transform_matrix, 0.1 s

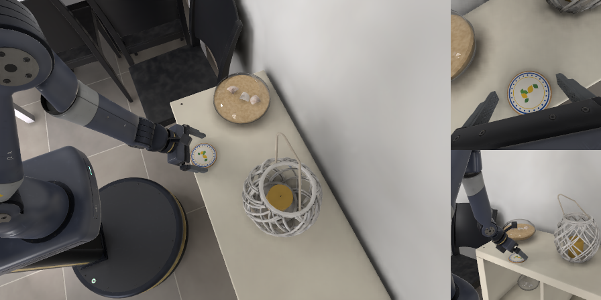R 509 36 32, 59 -17 -79, -28 -96 1, 110. Camera 511 -269 765, 9 36 -93, 93 -36 -5
matrix: 0.757 -0.276 0.593 0.509 -0.214 -0.961 -0.174 0.036 0.618 0.005 -0.786 0.032; gripper: 0.110

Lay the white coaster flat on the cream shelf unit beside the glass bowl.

matrix: 0.757 -0.276 0.593 0.510 -0.214 -0.961 -0.174 0.037 0.618 0.005 -0.786 0.027
